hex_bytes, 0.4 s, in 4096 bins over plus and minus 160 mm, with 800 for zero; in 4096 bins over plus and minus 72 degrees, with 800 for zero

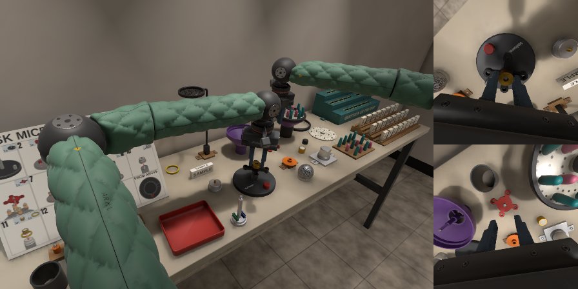R 252 464 919, 0 100 0, 93 0 37, 33. L 152 503 687, 0 100 0, -96 0 26, 27. Camera 587, 2 54 84, 100 -4 0

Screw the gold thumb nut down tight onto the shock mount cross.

8007FF800800800800B218017FE803801802ABEFF5
